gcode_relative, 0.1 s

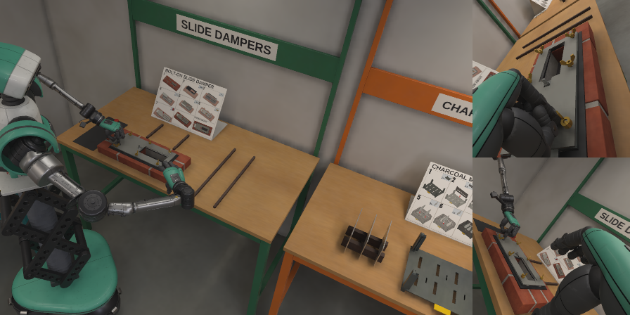R 475 -301 238, -1 65 -76, 0 76 65, 96, tips 15 -8 124, 21 102 125, 4 103 125, -13 103 121, -27 98 105. L 399 210 69, 20 -27 -94, -75 57 -32, 0, tips 21 -44 80, 17 -48 125, 6 -44 74, -10 -40 66, -22 -39 60. Base. Camera 121 -1430 1397, 39 64 -66, 89 -46 8

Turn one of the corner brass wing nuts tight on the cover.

T1 G91 G1 X0.0 Y0.0 Z0.0 A0.0 B0.0 C0.0 S96.0
T2 G91 G1 X-1.0 Y-0.9 Z0.3
